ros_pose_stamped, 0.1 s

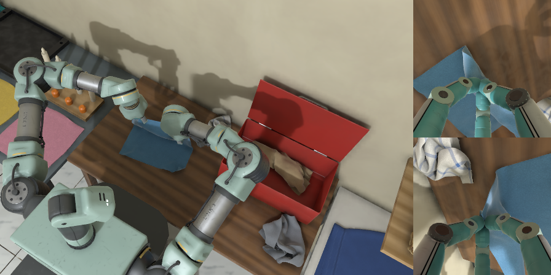R 537 13 116, 42 8 -90, -71 65 -28, 3, tips 0 -6 147, 9 7 146, -9 6 147. L 502 182 125, 31 5 -95, 93 17 31, 0, tips 0 2 148, 6 -5 148, -7 -3 144. Base. Camera -84 -304 1232, 49 18 -85, 49 -87 10
right_pose: {position: {x: 0.5368, y: 0.0132, z: 0.1163}, orientation: {x: -0.416, y: 0.882, z: -0.056, w: 0.214}}
right_gripper: {position: 0.0030}
right_thumb: {thumb_x: 0.0000, thumb_y: -0.0060, thumb_z: 0.1467}
right_index: {index_x: 0.0087, index_y: 0.0073, index_z: 0.1465}
right_middle: {middle_x: -0.0094, middle_y: 0.0060, middle_z: 0.1467}
left_pose: {position: {x: 0.5019, y: 0.1821, z: 0.1251}, orientation: {x: 0.633, y: 0.758, z: 0.120, w: 0.102}}
left_gripper: {position: 0.0000}
left_thumb: {thumb_x: 0.0000, thumb_y: 0.0024, thumb_z: 0.1475}
left_index: {index_x: 0.0063, index_y: -0.0050, index_z: 0.1480}
left_middle: {middle_x: -0.0074, middle_y: -0.0028, middle_z: 0.1440}
base: {forward: 0.0000, left: 0.0000, turn_left: 0.000}

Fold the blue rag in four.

right_pose: {position: {x: 0.5179, y: 0.0092, z: 0.1115}, orientation: {x: -0.414, y: 0.880, z: -0.058, w: 0.224}}
right_gripper: {position: 0.0279}
right_thumb: {thumb_x: 0.0000, thumb_y: 0.0190, thumb_z: 0.1293}
right_index: {index_x: -0.0195, index_y: -0.0119, index_z: 0.1220}
right_middle: {middle_x: 0.0209, middle_y: -0.0121, middle_z: 0.1215}
left_pose: {position: {x: 0.4809, y: 0.1777, z: 0.1201}, orientation: {x: 0.634, y: 0.758, z: 0.119, w: 0.101}}
left_gripper: {position: 0.0336}
left_thumb: {thumb_x: 0.0000, thumb_y: -0.0242, thumb_z: 0.1285}
left_index: {index_x: -0.0258, index_y: 0.0147, index_z: 0.1193}
left_middle: {middle_x: 0.0182, middle_y: 0.0102, middle_z: 0.1239}
